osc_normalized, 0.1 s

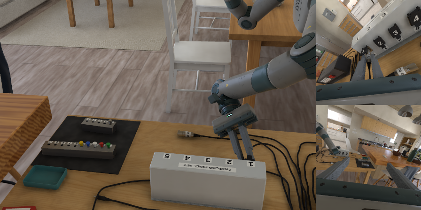R 566 -105 377, 32 95 -7, 94 -31 14, 128. L 308 726 67, -30 87 -40, 82 2 -58, 17. Camera 371 1614 761, 18 -85 -50, -98 -19 -3

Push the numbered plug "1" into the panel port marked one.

[0.000, 0.000, 0.000, 0.000, 0.000, 0.000, -1.00, 0.001, 0.003, -0.001, 0.000, 0.000, 0.000, 1.00]
